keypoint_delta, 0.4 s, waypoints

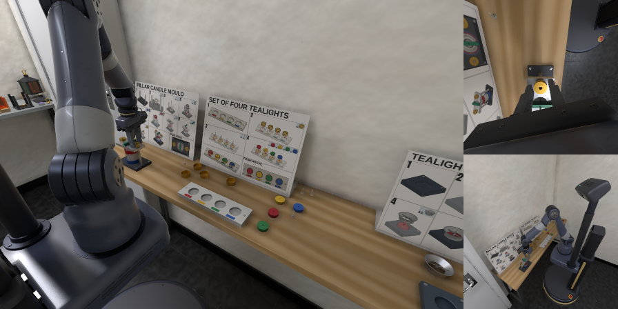R -392 417 793, 0 100 0, -26 0 -97, 32. Base. Camera 535, 1 51 86, 100 -1 0

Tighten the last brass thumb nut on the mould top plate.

R500500500453500489547500511 B500500500
